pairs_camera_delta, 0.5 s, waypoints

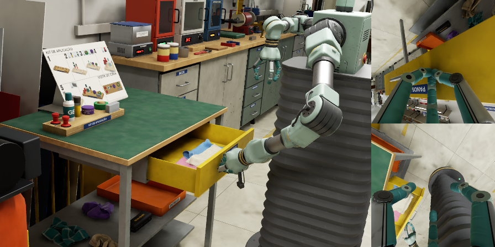R 377 -207 2056, -7 95 30, 88 20 -44, 80, tips 0 -48 147, 41 24 147, -42 24 146. L 136 167 1671, -46 32 83, -76 35 -56, 0, tips 0 3 145, 7 -6 147, -5 -7 147. Base. Camera 1382, 6 -95 -31

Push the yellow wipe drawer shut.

R: position x=-1 y=+0 z=+1 grip=+1 thumb thumb_x=+0 thumb_y=-1 thumb_z=+0 index index_x=+1 index_y=+0 index_z=+0 middle middle_x=+0 middle_y=+0 middle_z=+0 | L: position x=-38 y=-10 z=+20 rotation rx=+0.3 ry=-0.1 rz=+0.4 grip=+7 thumb thumb_x=+0 thumb_y=-11 thumb_z=-6 index index_x=-17 index_y=+12 index_z=-12 middle middle_x=+17 middle_y=+13 middle_z=-12 | base forward=+0 left=+0 turn_left=+0.0
